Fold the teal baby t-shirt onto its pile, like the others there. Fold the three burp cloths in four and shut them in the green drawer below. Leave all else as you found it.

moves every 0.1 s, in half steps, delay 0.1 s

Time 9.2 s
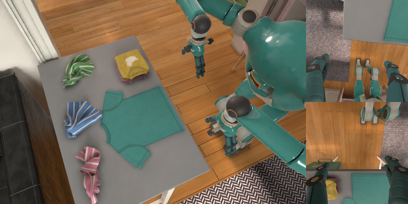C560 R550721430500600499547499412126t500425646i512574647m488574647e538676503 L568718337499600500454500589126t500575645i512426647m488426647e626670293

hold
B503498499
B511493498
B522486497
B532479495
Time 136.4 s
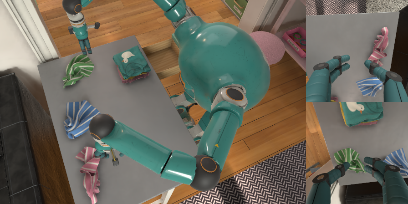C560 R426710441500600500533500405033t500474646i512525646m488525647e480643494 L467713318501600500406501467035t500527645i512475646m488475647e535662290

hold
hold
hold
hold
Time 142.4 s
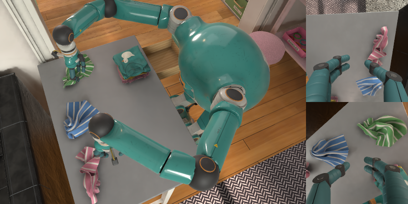C560 R422718410500600500512500599031t500476645i512524646m488524647e453680474 L468712319500600500406500466033t500526645i512475646m488476647e535662290

R482516481500494500500t500504499i500497499m500496499e501488482 L477506550500492500500t500494498i500504499m500505499
R478522475500494500500t500499500i500499500m500501500 L468510566500490500500t500500501i500500501m500501500
R474526472500492500500m500501500 L464516573500488500500t500501501i500500501m500499501
R474532472500492500500 L464524573500488500500m500498501
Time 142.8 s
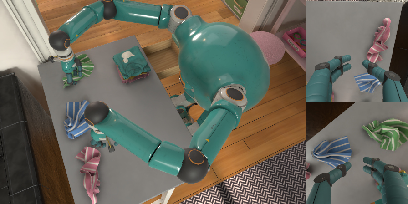C560 R418722405500600500508500600029t500477645i512523646m488523646e452680468 L462715332501600500409500460029t500523645i512477647m488478646e525662296

R476530473500492500500 L465526571499488502500t500501500m500499500
R478530475500490500500 L465528569499488502500
R479530476499490502500 L466532567500488500500
R481532478499492502500 L468534566502488501500
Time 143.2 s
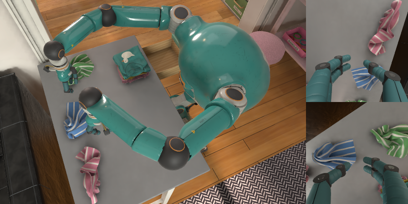C560 R413728399501600500501500600030t500476645i512523647m488523646e452683461 L454721347500600499413500452030t500524646i512477647m488477647e514664306

R483534479500492500500 L469536564502488501500e459512545
R483534479500492500500 L470538560500486500500e462508548
R484534481502492501500 L470542558500486500500e462516548
R486534482501492502500 L471546556500488500500
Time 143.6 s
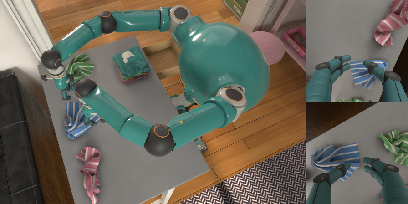C560 R409736395501600501495499600030t500476645i512523647m488523646e453686454 L447729360501600500418501443030t500524646i512477647m488477646e506667316

R488538482501490502500 L470556552502488501500
R488538484502490501500 L470560550502488501500
R489536487502492501500 L474560543500490500500
R493532488500494500500 L478556538500492500500
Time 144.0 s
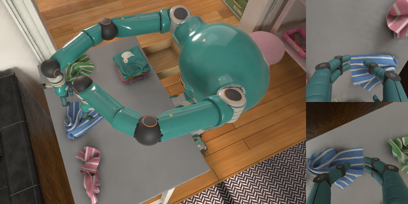C560 R406744391500600502488498599030t500476645i512523647m488523646e454690447 L441741371502600501423502437030t500524646i512477647m488477646e498674326

R496524493500496500500 L485542527502494501500
R497516495 L492526516502496501500
R499506498499498502500 L497512505
hold
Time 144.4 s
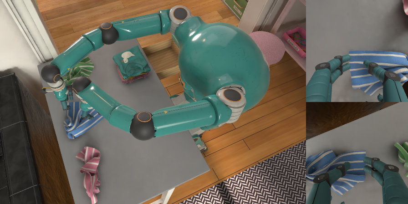C560 R406748390500600502486498599030t500476645i512523647m488523646e454691445 L439748375502600501425502434030t500524646i512477647m488477646e496678330

R500500500500500500500
hold
hold
R500498500
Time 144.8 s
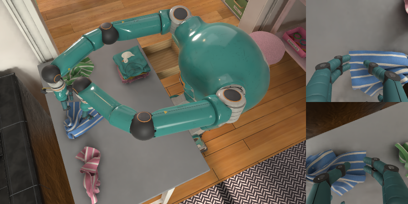C560 R406748390500600502486498599030t500476645i512523647m488523646e454691445 L439748375502600501425502434030t500524646i512477647m488477646e496678330

hold
hold
R500498500 L500498500
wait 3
R500504500 L500504500
R500510500 L500510500
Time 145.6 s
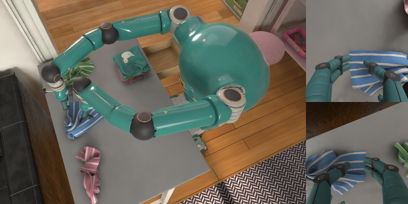C560 R406747390500600502486498599030t500476645i512523647m488523646e454691445 L439748375502600501425502434030t500524646i512477647m488477646e496678330

R498516499 L498516499
R496520499 L497520497
R498522499 L497522497
R498524501 L498524499
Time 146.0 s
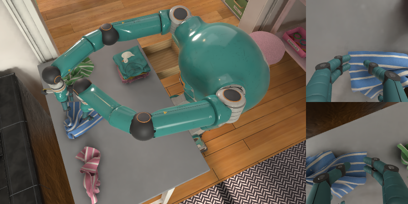C560 R405751390500600502486498599030t500476645i512523647m488523646e455693445 L438751374502600501425502434030t500524646i512477647m488477646e496680330

R498522501 L500522500
R500520500 L500520500
R500514500 L500514500
R500510500 L500508500
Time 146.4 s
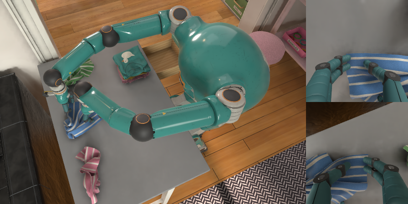C560 R405755390500600502486498599030t500476645i512523647m488523646e455695444 L438755374502600501425502434029t500524645i512477647m488477646e495683331

L502508501
hold
hold
R501504498t500504501i500495500m500496500 L498508499t500496500i500506499m500505500
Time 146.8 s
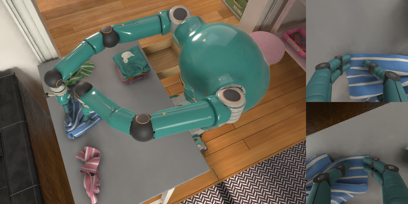C560 R405756390500600502486498599029t500476645i512523647m488523646e455696444 L438756374501600501425502434030t500524645i512477647m488477646e495683330

R501504496 L497508497
R500504494t500504500i500495500m500495500 L497508497t500496500m500505500
R500504494t500505500i500495500m500495500 L497508497t500496500i500504500m500505500
R500504494t500505500i500495500m500496500 L497508495i500504500m500505500
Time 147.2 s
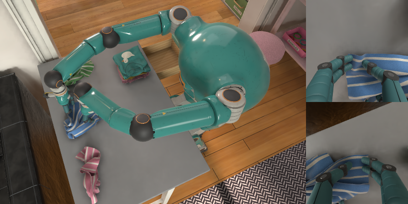C560 R405756389500600501486499599019t500482645i512517647m488518646e455696443 L437756374501600501425502434019t500519645i512483646m488483646e495683331

R502504494i500495500m500495500 L495508495t500497500i500504500m500504500
R501504496t500504500i500495500m500495500 L495508495t500497501i500504500m500504500
R500504494t500504500i500495500m500495500 L495508495t500498501i500504500m500504500
R500504494t500504500i500495500m500495500 L495508495t500497501i500504500m500504500
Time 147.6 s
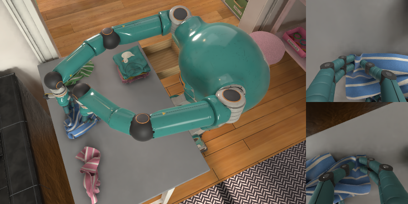C560 R405756387500600502486498599008t500487645i512511647m488512646e456696441 L436756373501600501425502434009t500514645i512488646m488488646e495683331

R500504494t500504500i500495500m500495500 L495508495t500497501i500504500m500504500
R500504494t500504500i500495500m500495500 L495508495t500497501i500504500m500504500
R502504494t500504500i500495500m500495500 Lt500497501i500505500m500504500
Rt500504500i500495500m500495500 L499508498t500497500i500505500m500504500
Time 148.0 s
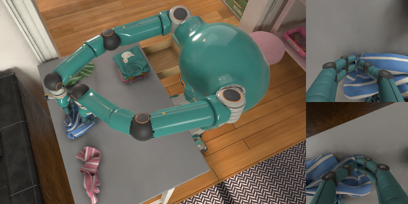C560 R406756386500600502486498599000t500491645i512506647m488507647e456695440 L435756372501600501425502434000t500509645i512492646m488492646e495684331

Rt500505500i500494500m500495500 Lt500496500i500505500m500504500
Rt500505500i500499500m500494500 Lt500496500i500505500m500505500
Rt500506498i500494498m500495498 Lt500501500i500506500m500506500
Rt500516492i500486494m500487494 Lt500498499i500503499m500502499
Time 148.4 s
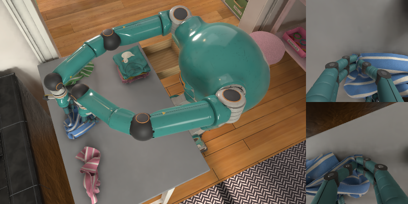C560 R406755386500600502486498599000t500492647i512506648m488505648e456695440 L435755372501600501425502434000t500510646i512494648m488494648e495683331

Rt500525485i500478489m500480489 Lt500488494i500510495m500509495
Rt500527483i500477487m500479488 Lt500478489i500516491m500516492
Rt500526484i500478488 Lt500473485i500521489m500521489
hold
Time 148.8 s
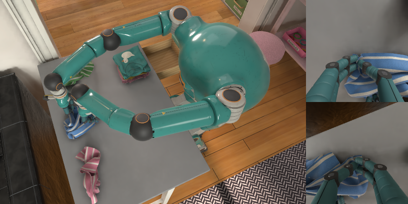C560 R406756386500600502486498599000t500494646i512504647m488503646e456695440 L435755372501600501425502434000t500509645i512494647m488494647e495684332

hold
R499498502500502500500 L501500498500500500500
R503488503500506500500 L502490499498500501500
R509472506498512501500 L505474497497502503500
R513458507497516503500 L507460496497502505500
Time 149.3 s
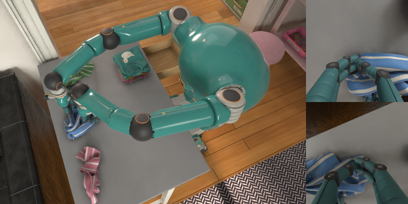C560 R407753386499600501490499600000t500494645i512504647m488503646e455694443 L435753371500600500425500434000t500506645i512495647m488495646e496682330

R518452509497518503500 L512452493498502506500
R523452508495520503500 L517450492499502504500
R526450511495520503500 L519448491497504503500
R528448512495522505500 L521448491497504505500
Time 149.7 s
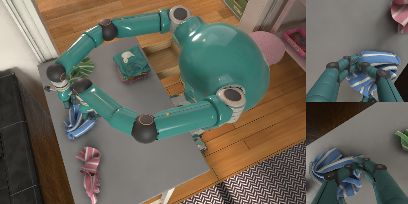C560 R411742389496600499504502600000t500494645i512504647m488503646e453689452 L439743370496600498423496436000t500506645i512495647m488495646e498674326

R534446511495528505500 L528446487497506505500
R543444511493532502500 L535446484497508505500e527456470
R551442511493534502500 L542444482497508505500
R557442511493536504500 L547442479497508505500
